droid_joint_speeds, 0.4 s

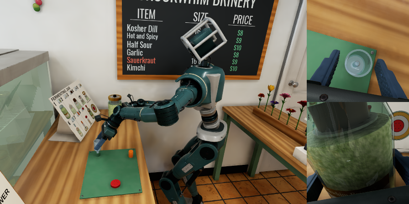R joints 30 -2 -33 69 -109 24 -57, 605 107 862, 62 78 -14, 78 -62 0, 100. L joints 91 93 -110 114 -135 59 77, 420 524 876, 46 37 -81, 63 -78 0, 58. Torso joints 369. Base. Camera -183 1214 1454, 37 -86 -36, -91 -42 5

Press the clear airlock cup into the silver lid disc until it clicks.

[0.00, 0.00, 0.00, 0.00, 0.00, 0.00, 0.00, 0.19, -0.01, 0.00, 0.00, 0.00, -0.01, -0.01, 0.01, 0.83, 0.000, 0.000, 0.000, 0.000]
